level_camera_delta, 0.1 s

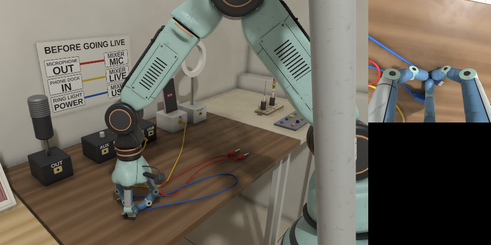R -121 483 599, 5 100 -7, -91 1 -42, 8, tips 0 -11 133, 11 6 133, -10 6 132. Base. Camera 493, 0 38 93, 100 0 0

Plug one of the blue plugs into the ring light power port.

R500501498495500498492t500505497i493496495m505497497 B500500500
